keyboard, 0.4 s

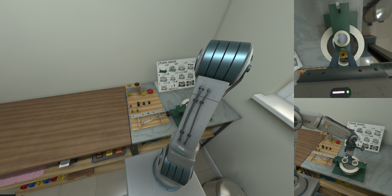R 360 522 470, -1 100 -1, 22 0 -97, 27. Base. Head -14 46. Camera 696, 0 72 70, 100 0 0

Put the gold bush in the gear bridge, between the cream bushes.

> d1 f11 x10
